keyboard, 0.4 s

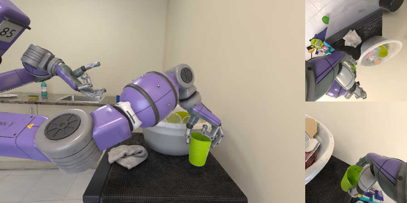R 169 207 459, -3 100 10, 100 3 0, 58, tips 14 8 124, 23 81 125, 6 81 125, -10 42 56. L -200 32 588, 96 -23 15, -25 -96 14, 85, tips 15 4 124, 24 -97 126, 6 -96 126, -10 -40 66. Camera 362, 1 19 98, 100 -7 0

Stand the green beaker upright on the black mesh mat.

R> a4 f49 w34 k1 x15 L> x1
